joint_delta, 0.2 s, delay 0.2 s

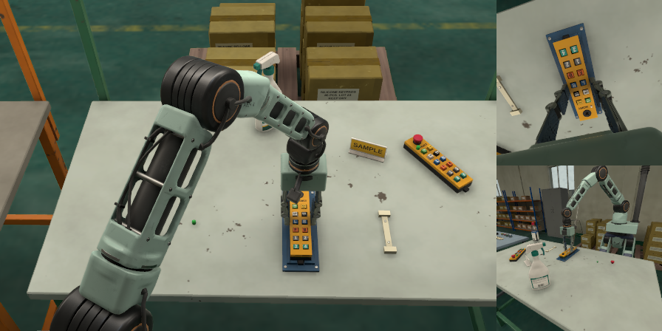R joints 28 47 -9 94 11 40 -42, 473 -300 50, 0 0 -100, 0 100 0, 47. Torso joints 322. Base. Camera -329 -241 1085, 68 5 -73, 4 -100 -3

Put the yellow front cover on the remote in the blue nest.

R501503501501501496499515
